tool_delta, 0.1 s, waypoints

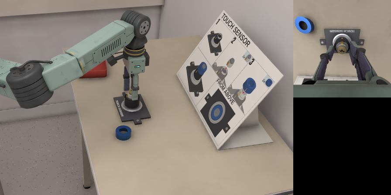R 0 796 1076, 0 100 0, -29 0 96, 45. Base. Camera 874, 4 61 79, 100 -6 0

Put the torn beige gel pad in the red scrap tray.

R500499499500500500479 B500500500
